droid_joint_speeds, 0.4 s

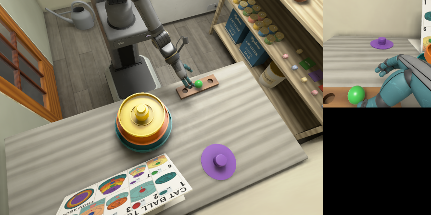R joints 8 27 27 122 3 -19 42, 526 191 891, 21 65 -73, 94 -33 -2, 65, tips 13 1 104, 18 78 105, 4 78 105. Torso joints 520. Base. Camera 889 -119 1598, -36 17 -92, 37 93 3

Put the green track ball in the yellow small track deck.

[-0.02, 0.01, -0.01, -0.01, 0.02, 0.00, -0.01, 0.20, 0.000, 0.000, 0.000, 0.000, 0.000, 0.000, 0.000, 0.000, 0.000, 0.000, 0.000, 0.000, 0.000]
